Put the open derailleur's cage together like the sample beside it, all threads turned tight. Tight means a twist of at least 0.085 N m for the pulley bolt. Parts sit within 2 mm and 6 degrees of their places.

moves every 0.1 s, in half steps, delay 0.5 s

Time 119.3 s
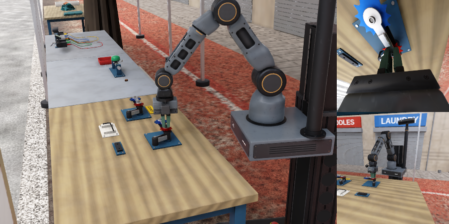C522 R488660604500600501600500504007e546549605

hold
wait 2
R500486500500500500540
R500462500500500500540
R506434500500500500540
R515412501500500500540
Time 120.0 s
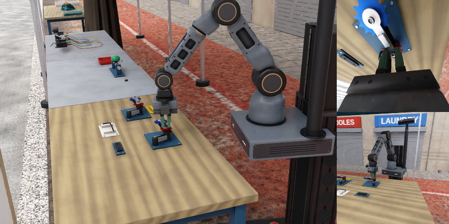C522 R488660604500600501600500504012e546549605

R532408500498500499540
R549420499498500499540
R552438500500500500540
R540458500500500500540
R525476500501500498540
R513488500501500498535
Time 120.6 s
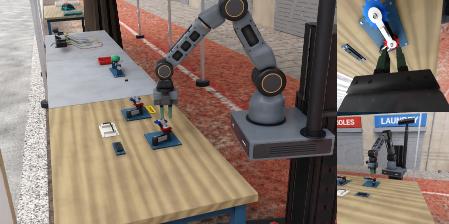C522 R490646605500600500600500504028e559542605

R506494500
hold
hold
hold
hold
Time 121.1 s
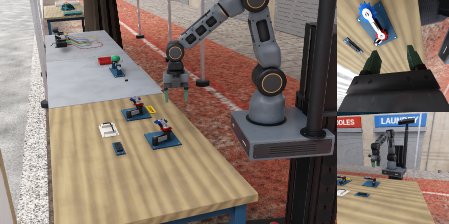C522 R500633605500600500600500504077e572538605

hold
hold
hold
hold
hold
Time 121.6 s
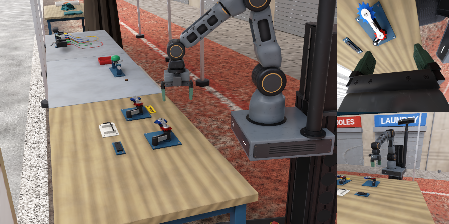C522 R501633605500600500600500504094e572538605

hold
hold
hold
hold
hold
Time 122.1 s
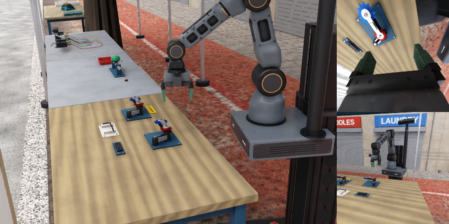C522 R501633605500600500600500504094e572538606

done
